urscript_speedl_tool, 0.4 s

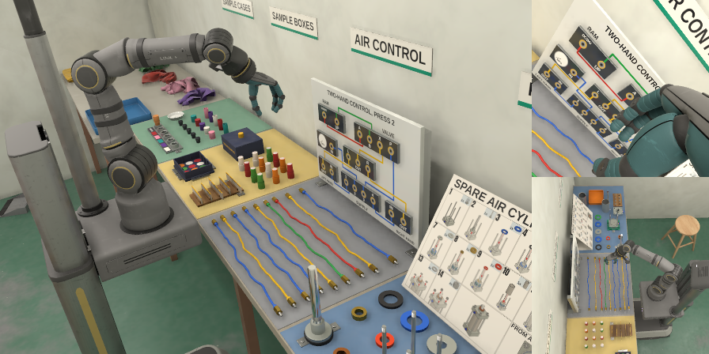R -56 474 1232, 0 100 0, 89 0 46, 30, tips 13 18 105, 18 61 106, 3 61 105. Base. Camera 881, -6 48 88, 99 12 0

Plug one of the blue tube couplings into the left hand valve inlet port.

speedl(in_tool([0.139, 0.115, 0.202, 0.01, 0.00, -0.02]), a=5)
rq_move(233)
set_thumb([0.005, 0.042, -0.012])
set_index([0.000, -0.029, -0.010])
set_middle([0.000, -0.013, -0.005])
set_base([0.000, 0.000, 0.000])
